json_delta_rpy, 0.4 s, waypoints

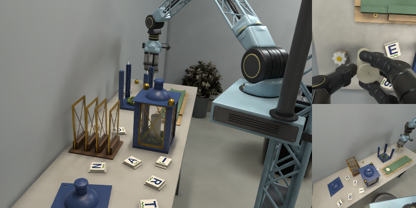R 755 -352 138, 0 0 -100, -32 95 0, 37, tips 0 -24 175, 30 -1 175, 0 36 179, -30 0 175. Camera -131 1209 651, 44 -81 -38, -87 -50 7

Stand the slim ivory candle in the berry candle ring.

{"arm": {"position": {"x": 2.6, "y": 10.1, "z": 31.6}, "grip": 0.15, "thumb": {"thumb_x": 0.0, "thumb_y": 21.5, "thumb_z": -8.9}, "index": {"index_x": 0.0, "index_y": -1.9, "index_z": -1.2}, "middle": {"middle_x": 0.0, "middle_y": -27.1, "middle_z": -8.0}, "ring": {"ring_x": 0.0, "ring_y": -1.2, "ring_z": -0.4}}}
